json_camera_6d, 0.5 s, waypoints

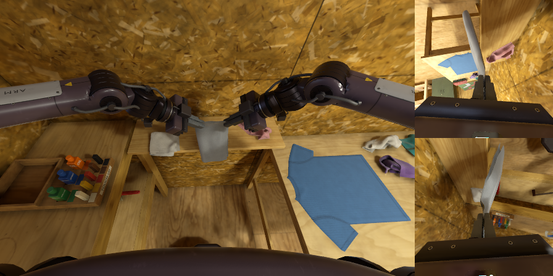R 69 -52 547, -69 28 67, 6 94 -33, 3. L -24 -47 551, 70 22 68, -4 -94 34, 2. Base. Head 0 52. Camera 1636, 0 -62 -79
{"right": {"position": [0.069, -0.052, 0.547], "rotation": [0.721, 0.188, 0.667, 0.058, 0.943, -0.329], "gripper": 0.003}, "left": {"position": [-0.024, -0.047, 0.551], "rotation": [-0.714, 0.266, 0.648, -0.039, -0.939, 0.342], "gripper": 0.002}, "base": [0.000, 0.000, 0.000], "head": [0.000, 0.900]}

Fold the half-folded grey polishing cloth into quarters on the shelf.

{"right": {"position": [0.068, -0.034, 0.577], "rotation": [0.712, 0.075, 0.698, 0.046, 0.987, -0.152], "gripper": 0.006}, "left": {"position": [-0.025, -0.030, 0.581], "rotation": [-0.725, 0.135, 0.676, -0.039, -0.987, 0.155], "gripper": 0.000}, "base": [0.000, 0.000, 0.000], "head": [-0.001, 0.900]}
